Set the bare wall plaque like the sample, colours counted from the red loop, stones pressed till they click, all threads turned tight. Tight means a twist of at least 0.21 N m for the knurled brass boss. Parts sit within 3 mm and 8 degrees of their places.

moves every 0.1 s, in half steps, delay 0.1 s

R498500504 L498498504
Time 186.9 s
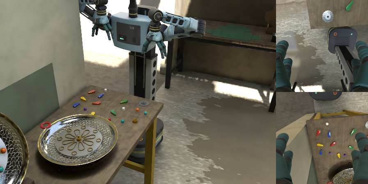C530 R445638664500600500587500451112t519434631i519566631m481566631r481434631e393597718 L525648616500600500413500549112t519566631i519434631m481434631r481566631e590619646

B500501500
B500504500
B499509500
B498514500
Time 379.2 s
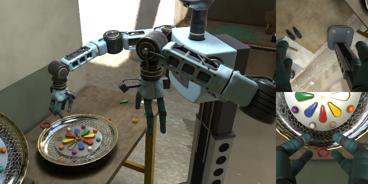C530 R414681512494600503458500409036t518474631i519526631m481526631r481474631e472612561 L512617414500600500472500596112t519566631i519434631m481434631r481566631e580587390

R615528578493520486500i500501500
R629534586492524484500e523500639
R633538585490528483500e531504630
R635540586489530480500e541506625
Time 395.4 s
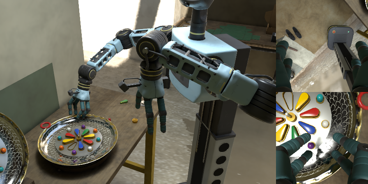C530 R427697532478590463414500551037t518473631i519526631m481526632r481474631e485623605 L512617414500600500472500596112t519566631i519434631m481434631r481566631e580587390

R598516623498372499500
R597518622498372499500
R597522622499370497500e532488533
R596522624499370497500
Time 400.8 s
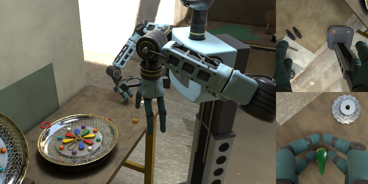C530 R487720610537591519545500411004t518489629i519509628m481517631r481481631e512617630 L512617415500600500472500596112t519566631i519434631m481434631r481566631e580587390

R478442339498574499500t500503499i500495498e458508476
R467440333498580499500
R458442333498586499500m500487495
R450442332498590499500
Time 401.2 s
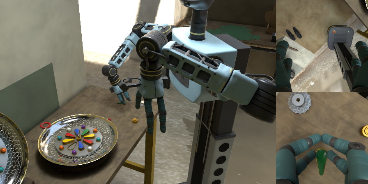C530 R484712586541591505511500401000t518491628i519506627m481516630r481482631e507618627 L512617414500600500472500596112t519566631i519434631m481434631r481566631e580587390

R444444332498594499500
R440446332498596499500
R435450332498598499500
R430454335498600499500
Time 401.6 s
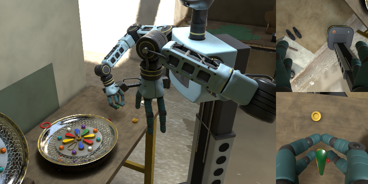C530 R476703560539591485463501407000t518491628i519506627m481516630r481482631e499621621 L512617414500600500472500596112t519566631i519434631m481434631r481566631e580587390

R423456336497600501500e442512437
R420460337497600501500
R415464339497598501500
R412470340497598501500
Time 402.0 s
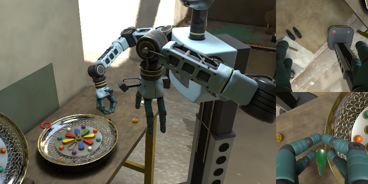C530 R464697534526591468421501439000t518491628i519506627m481516630r481482631e490623612 L512617414500600500472500596112t519566631i519434631m481434631r481566631e580587390

R407476343497596503500
R404484345497592503500
R397498351497588503500e449510371
R391512360497584503500
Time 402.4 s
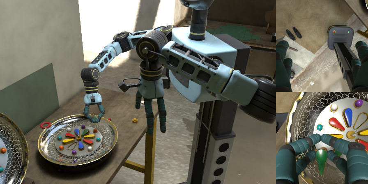C530 R449693509507591460401501485000t518491628i519506627m481516630r481482631e481625597 L512617414500600500472500596112t519566631i519434631m481434631r481566631e580587390

R391536377498578504500
R395552398498568504500
R416558431498552504500
R441554460498534504500
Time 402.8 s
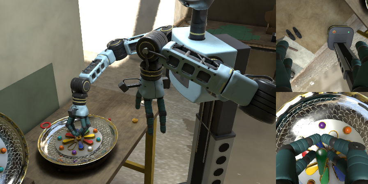C530 R431697489490591460404501527000t518491628i519506627m481516630r481482631e476628575 L512617414500600500472500596112t519566631i519434631m481434631r481566631e580587390

R466540484
R483524495498510504500
R493512501
R499506502
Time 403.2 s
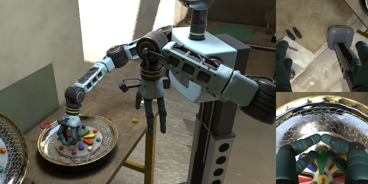C530 R423704484484591462409501540000t518491628i519506627m481516630r481482631e477632564 L512617414500600500472500596112t519566631i519434631m481434631r481566631e580587390

hold
hold
hold
hold
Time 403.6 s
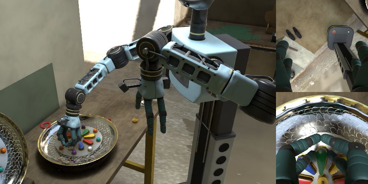C530 R423705484483591461409500542000t518491628i519506627m481516630r481482631e477633564 L512617414500600500472500596112t519566631i519434631m481434631r481566631e580587390

hold
hold
R502498505
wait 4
R500508504
R500518506500498500500
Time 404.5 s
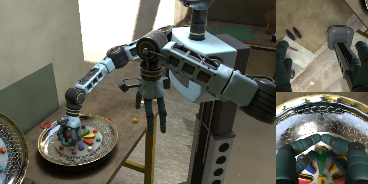C530 R423705484482591461409500542000t518491628i519506627m481516630r481482631e477633564 L512617414500600500472500596112t519566631i519434631m481434631r481566631e580587390

R500522504
R500520504
R503516503
R503512503
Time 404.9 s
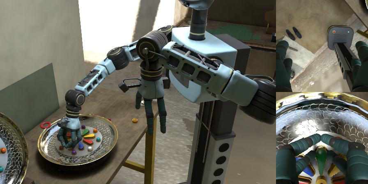C530 R423708484483591461409500541000t518491628i519506627m481516630r481482631e478634563 L512617414500600500472500596112t519566631i519434631m481434631r481566631e580587390

hold
hold
hold
hold
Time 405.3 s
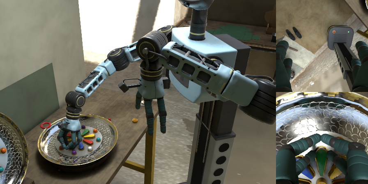C530 R423710484483591461409500541000t518491628i519506627m481516631r481482631e478635562 L512617414500600500472500596112t519566631i519434631m481434631r481566631e580587390

Rt500499500i500501500m500489496r500512496
Rt500493501i500508502m500497498r500505498
Rt500486503i500517504m500506500r500496500
Rt500485503i500518504m500509500r500493500
Ri500514503m500510501r500492501
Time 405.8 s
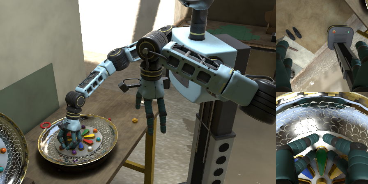C530 R423710484483591461409500541010t518485629i519512628m481518630r481481631e478635562 L512617414500600500472500596112t519566631i519434631m481434631r481566631e580587390

Rm500506500r500495500
Rm500503500r500498500
hold
hold
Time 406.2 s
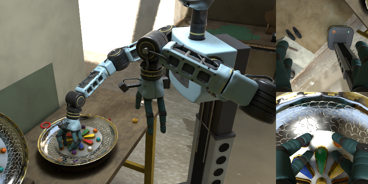C530 R423710484483591461409500541034t518475631i519525631m481526631r481474631e478635562 L512617414500600500472500596112t519566631i519434631m481434631r481566631e580587390

hold
R501482503t500503499i500496499m500497499r500503499
R504466506t500506498i500491497m500492498r500508498
R520446530503500499500t500502500i500497500m500498500r500502500e485468552
R541436558505498498500t500499501i500502501r500499501
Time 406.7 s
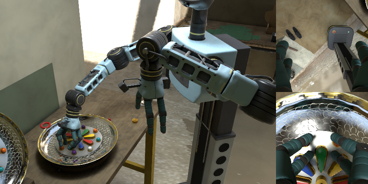C530 R423707485483591461409500541026t518479630i519521630m481522630r481478630e478634563 L512617414500600500472500596112t519566631i519434631m481434631r481566631e580587390

R564438591508498497500t500497501
R582450616509496495500m500502501r500498501
R592464629511496494500
R598476636511494494500e533466635
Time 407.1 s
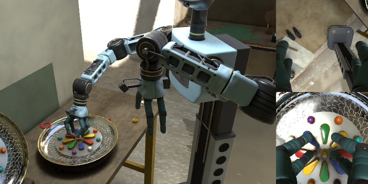C530 R432698498484592465408499540031t518476631i519524631m481524631r481476631e476628580 L512617414500600500472500596112t519566631i519434631m481434631r481566631e580587390

R599486638514494493500
R601496639514494493500
R601502639514494493500
R601506639514494493500
